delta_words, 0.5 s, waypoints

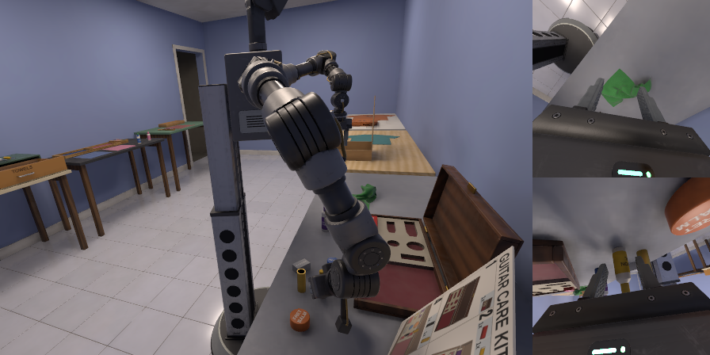R 118 507 586, -14 69 71, -98 0 -19, 49. L 342 294 1331, 1 100 0, 98 0 21, 59. Base. Camera 546, -2 32 95, 100 6 0

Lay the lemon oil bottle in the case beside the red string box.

R away 1 tipaway 0 close 47 L away 1 tipaway 0 B500500500
